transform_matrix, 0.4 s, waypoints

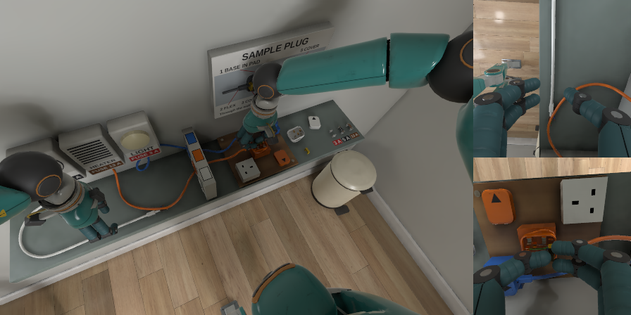R 521 -109 64, -1 2 -100, -5 100 2, 0, tips 0 -10 129, 12 7 131, -12 8 131. L 429 304 88, -1 0 -100, 100 6 -1, 30, tips 0 24 146, 12 -23 147, -12 -23 147. Base. Camera 212 94 633, 43 -21 -88, -35 -93 5
right matrix: -0.999 -0.054 -0.006 0.521 -0.054 0.998 0.022 -0.109 0.005 0.023 -1.000 0.064; gripper: 0.000; thumb: 0.000 -0.010 0.129; index: 0.012 0.007 0.131; middle: -0.012 0.008 0.131
left matrix: -0.057 0.998 -0.008 0.429 0.998 0.057 0.000 0.304 0.000 -0.008 -1.000 0.088; gripper: 0.030; thumb: 0.000 0.024 0.146; index: 0.012 -0.023 0.147; middle: -0.012 -0.023 0.147
base: 0.000 0.000 0.000

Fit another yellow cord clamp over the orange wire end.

right matrix: -0.999 -0.054 -0.003 0.522 -0.054 0.998 0.025 -0.109 0.001 0.025 -1.000 0.061; thumb: 0.000 -0.008 0.128; index: 0.012 0.006 0.131; middle: -0.012 0.005 0.130
left matrix: -0.057 0.998 -0.006 0.430 0.998 0.057 0.000 0.304 0.000 -0.006 -1.000 0.089; gripper: 0.029; index: 0.012 -0.022 0.147
